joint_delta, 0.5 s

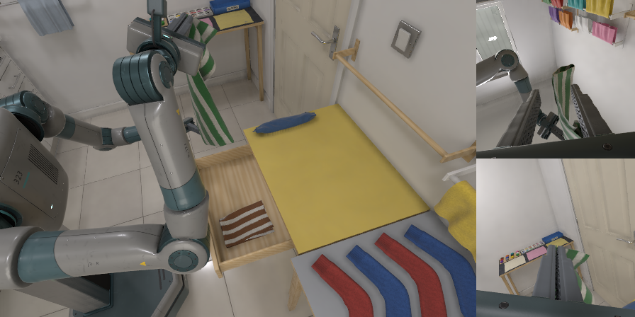R joints 79 14 -20 104 76 -75 33, 626 32 1395, 38 92 -11, 82 -39 -42, 3. L joints 7 31 -11 103 144 -51 87, 559 155 946, 32 -85 42, 94 35 -2, 48. Torso joints 646. Base. Camera 582 -583 1641, 12 63 -77, 95 -29 -9

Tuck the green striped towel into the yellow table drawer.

R579486503429516482502498 L551386520456510434515501 B500500500
